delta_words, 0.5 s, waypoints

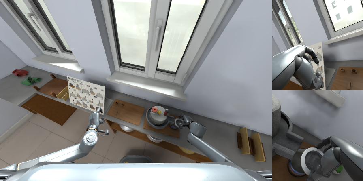R 379 769 285, -13 99 4, 38 1 92, 57, tips 17 -5 124, 28 91 125, 6 45 64, -13 42 57. L -253 637 295, 9 81 57, 37 51 -78, 13, tips 17 -26 108, 26 -67 109, 6 -44 75, -13 -40 67. Base. Head 0 50. Camera 848, 0 77 64, 100 0 0

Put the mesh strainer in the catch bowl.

R left 18 down 1 away 4 close 14t501509502i499490500m500500500r500501499 L right 0 open 1t500501500i500500500m500500499r500500499 E501500
